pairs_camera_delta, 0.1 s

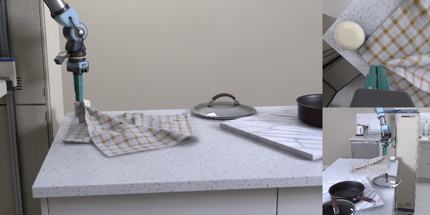R -303 -35 1762, 2 97 25, 70 16 -69, 2. Camera 477, -1 -97 -24

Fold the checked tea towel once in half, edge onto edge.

position x=+0 y=+2 z=+1 rotation rx=+0.0 ry=-0.2 rz=-0.1 grip=-2
